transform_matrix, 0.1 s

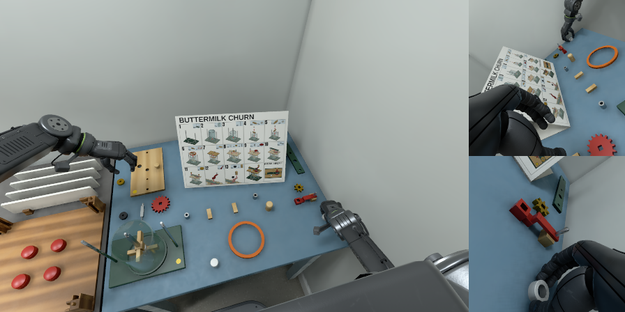R 365 -438 15, -4 -23 -97, 98 -22 1, 23, tips 12 22 105, 20 56 106, 6 58 105, -8 34 55, -18 33 50. L 584 211 253, -5 -4 -100, -8 100 -3, 31, tips 12 -17 105, 20 -61 105, 6 -61 105, -8 -34 55, -18 -33 50. Base. Camera 126 -18 811, 60 -15 -79, -25 -97 0
right matrix: 0.217 0.975 -0.043 0.365 0.947 -0.221 -0.235 -0.438 -0.239 0.010 -0.971 0.015; gripper: 0.023; thumb: 0.012 0.022 0.105; index: 0.020 0.056 0.106; middle: 0.006 0.058 0.105; ring: -0.008 0.034 0.055; little: -0.018 0.033 0.050
left matrix: -0.996 -0.076 -0.045 0.584 -0.075 0.996 -0.038 0.211 0.048 -0.035 -0.998 0.253; gripper: 0.031; thumb: 0.012 -0.017 0.105; index: 0.020 -0.061 0.105; middle: 0.006 -0.061 0.105; ring: -0.008 -0.034 0.055; little: -0.018 -0.033 0.050
base: 0.000 0.000 0.000

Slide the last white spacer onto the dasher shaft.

right matrix: 0.215 0.975 -0.051 0.363 0.947 -0.221 -0.234 -0.438 -0.240 0.002 -0.971 0.012; gripper: 0.006; thumb: 0.013 0.031 0.103; index: 0.019 0.052 0.104; middle: 0.006 0.054 0.104; ring: -0.008 0.034 0.054; little: -0.018 0.032 0.049
left matrix: -0.996 -0.076 -0.045 0.584 -0.075 0.996 -0.039 0.211 0.048 -0.036 -0.998 0.253; thumb: 0.013 -0.017 0.105; index: 0.020 -0.061 0.106; ring: -0.009 -0.034 0.055
